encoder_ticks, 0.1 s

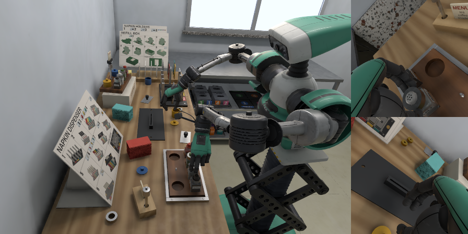R joints 86 85 -90 123 55 -53 50, 478 -318 110, 0 0 -100, 100 -1 0, 30, tips 15 24 124, 24 69 126, 6 69 125, -10 40 66, -22 39 59. L joints 104 21 -112 109 81 -105 167, 409 93 84, 1 -1 -100, -19 -98 1, 34, tips 15 -21 125, 24 -71 126, 6 -70 126, -10 -40 66, -21 -39 60. Torso joints 237. Base. Camera 587 791 751, -11 -84 -53, -99 8 7
3025,3015,1021,3444,2669,1441,2622,30,15,24,124,24,69,126,6,69,125,-10,40,66,-22,39,59,3236,2284,769,3292,2969,857,3951,34,15,-21,125,24,-71,126,6,-70,126,-10,-40,66,-21,-39,60,237,0,0,2048

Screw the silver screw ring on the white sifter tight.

3024,3015,1020,3444,2667,1441,2623,30,15,24,124,24,69,126,6,69,125,-10,40,66,-21,39,59,3244,2279,760,3288,2979,863,3944,18,16,-31,123,24,-66,125,6,-67,125,-10,-40,65,-21,-39,60,238,0,0,2048
